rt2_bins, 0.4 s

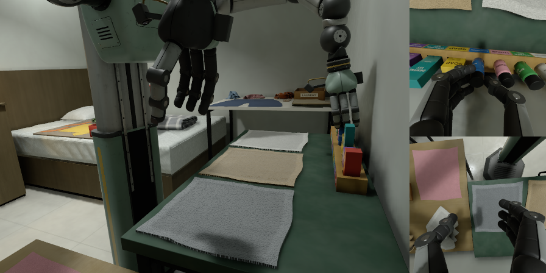R 420 -264 1070, -25 -7 -97, -26 97 0, 78, tips 0 -49 145, 23 47 147, 0 47 147, -23 47 147. L 550 281 953, 18 3 -98, -25 97 -2, 21, tips 0 18 145, 23 -13 145, 0 -21 147, -23 -13 145. Base. Camera 695 -539 1121, -61 75 -25, 78 62 -5

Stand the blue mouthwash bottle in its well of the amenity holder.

0 128 128 128 128 128 128 95 128 128 128 128 128 128 128 128 128 128 128 128 128 128 125 128 128 128 221 128 133 129 128 128 128 128 119 131 128 128 128 128 128 128
